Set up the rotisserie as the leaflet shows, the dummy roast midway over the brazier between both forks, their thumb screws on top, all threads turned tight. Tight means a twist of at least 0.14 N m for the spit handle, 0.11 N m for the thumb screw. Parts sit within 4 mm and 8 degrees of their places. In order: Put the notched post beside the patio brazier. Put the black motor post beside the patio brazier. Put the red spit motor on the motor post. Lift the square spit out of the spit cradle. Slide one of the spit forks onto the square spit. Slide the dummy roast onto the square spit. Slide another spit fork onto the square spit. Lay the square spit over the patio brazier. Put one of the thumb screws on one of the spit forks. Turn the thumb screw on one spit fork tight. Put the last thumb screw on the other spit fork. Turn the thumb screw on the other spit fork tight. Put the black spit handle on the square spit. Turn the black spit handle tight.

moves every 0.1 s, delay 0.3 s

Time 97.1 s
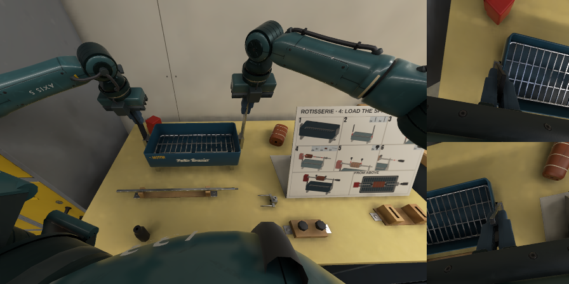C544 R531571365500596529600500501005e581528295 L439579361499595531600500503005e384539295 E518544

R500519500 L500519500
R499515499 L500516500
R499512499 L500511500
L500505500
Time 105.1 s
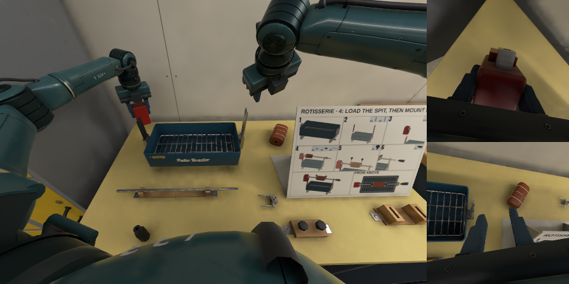C544 R540552358518581556590464523035e593514287 L424591392493600506588503547052e405541317 E518544

L490452473499543497500e485486485
L490453472499544497500e487486485
L492454470500544497500
L495458468500543497500
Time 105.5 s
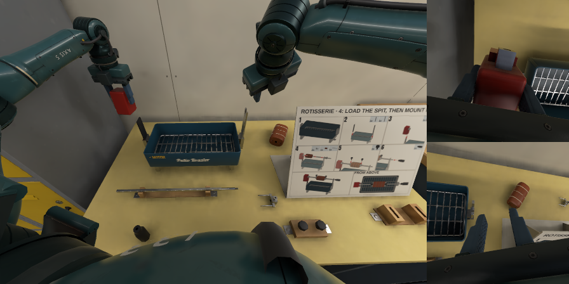C544 R540552358518581556590464523035e593514287 L419571382500600505599501483052e396536310 E518544

L502474466501543497500e487496482
L509495467502543496500e484501478
L515521479502543496500
L518537493503541496500
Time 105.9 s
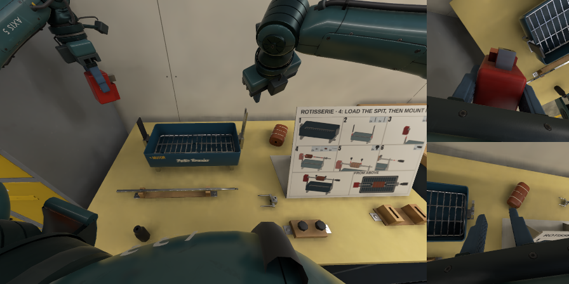C544 R540553358518581556590464523035e593515287 L415552369507600503568498427052e391531303 E518544

L513530500501525497500
L505510501500509498500
L501499500
hold
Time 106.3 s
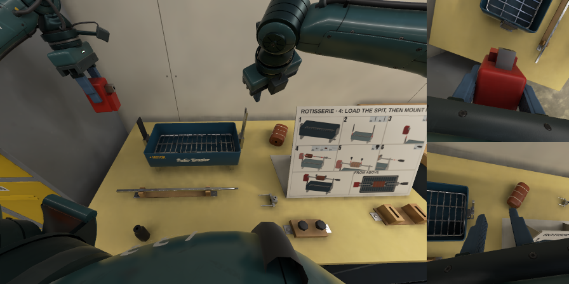C544 R540552358518581556590464523035e593514287 L420555360512599501519499402052e385533297 E518544

L503500500
L516503500
L529506500501500500500
L527509500
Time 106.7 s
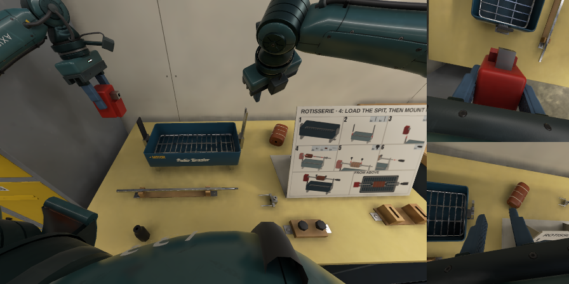C544 R540552358518581556590464523035e593514287 L422561360514599500503500400052e385534296 E518544

L517511500
L507510499
L502507499
L499505500
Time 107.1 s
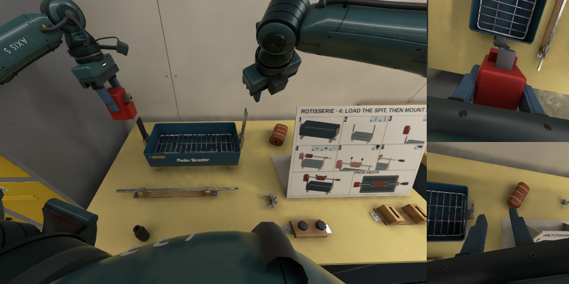C544 R540552358518581556590464523035e593514287 L431563360514599501503501400052e387534299 E518544

L499505500
hold
L500501500
hold
